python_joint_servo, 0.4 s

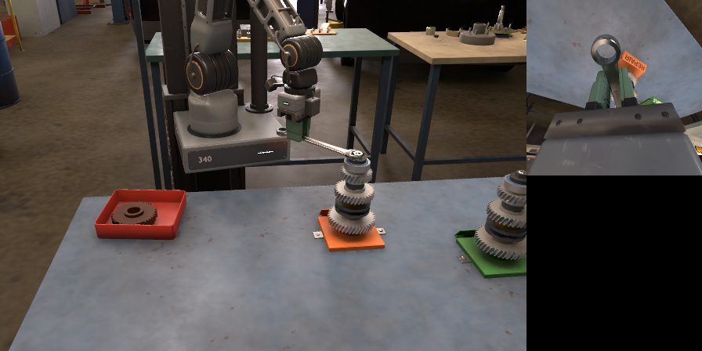R joints -27 5 127 0 48 -7, 362 151 216, 0 0 -100, -56 83 0, 18. Torso joints 531. Base. Camera 1307 -186 636, -85 23 -47, 26 97 0
arm.servo_j([-0.467, 0.087, 2.219, -0.004, 0.835, -0.128])
arm.gripper.move(0.018)
torso.move(0.531)
base.move(0.000, 0.000, 0.000)

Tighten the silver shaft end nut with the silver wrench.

arm.servo_j([-0.616, 0.097, 2.208, 0.004, 0.830, 0.326])
arm.gripper.move(0.008)
